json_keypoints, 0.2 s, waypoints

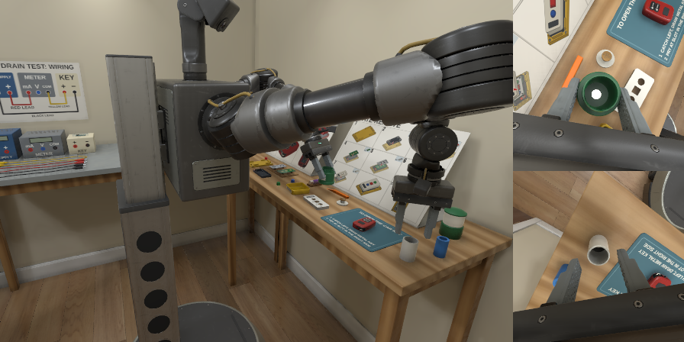R 424 -439 78, 0 0 -100, -71 70 0, 50. L 486 -57 84, 15 -54 -83, -96 -27 0, 51. Base. Camera -163 -807 412, 42 85 -32, 90 -44 2
{"right": {"points": [423.6, -439.2, 197.7, 448.6, -463.9, 77.7, 398.5, -414.8, 77.7]}, "left": {"points": [467.4, 7.7, 183.1, 451.6, -66.9, 83.9, 519.8, -47.6, 83.8]}, "base": [0.0, 0.0, 0.000]}

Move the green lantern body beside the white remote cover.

{"right": {"points": [423.6, -438.4, 198.0, 448.5, -463.2, 78.0, 398.4, -414.1, 78.0]}, "left": {"points": [466.8, 2.7, 173.7, 455.9, -70.8, 74.7, 514.7, -54.2, 74.7]}}
